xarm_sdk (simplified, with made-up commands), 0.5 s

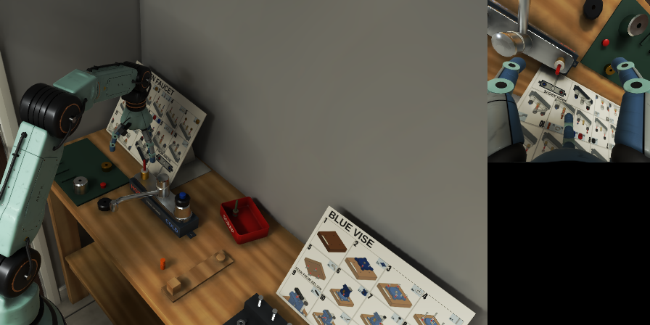R 478 203 180, 0 -1 -100, 2 100 -1, 140, tips 0 -78 147, 68 39 147, -67 39 147. Base. Camera -189 -810 1125, 59 50 -63, 71 -70 11
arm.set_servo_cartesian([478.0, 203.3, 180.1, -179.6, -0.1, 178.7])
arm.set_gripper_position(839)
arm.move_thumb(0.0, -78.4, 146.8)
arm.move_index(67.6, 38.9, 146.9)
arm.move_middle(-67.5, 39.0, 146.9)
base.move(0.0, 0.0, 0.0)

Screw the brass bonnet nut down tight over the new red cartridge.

arm.set_servo_cartesian([469.2, 236.8, 207.1, -179.6, 0.0, 187.0])
arm.set_gripper_position(611)
arm.move_thumb(0.0, -62.1, 146.8)
arm.move_index(48.6, 28.1, 147.1)
arm.move_middle(-48.6, 28.3, 147.0)
base.move(-0.2, 0.1, 0.0)
